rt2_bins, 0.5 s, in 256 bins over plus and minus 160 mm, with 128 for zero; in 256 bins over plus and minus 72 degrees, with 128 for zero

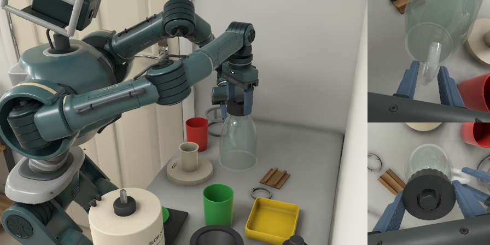R 480 121 191, 0 0 -100, -63 78 0, 70. L 456 210 84, 18 -65 -74, -96 -28 1, 30. Base. Camera 535 -954 697, -18 87 -46, 98 18 -4

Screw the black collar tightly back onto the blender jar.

0 128 128 127 128 128 128 115 128 128 128 128 128 128 255 128 128 128
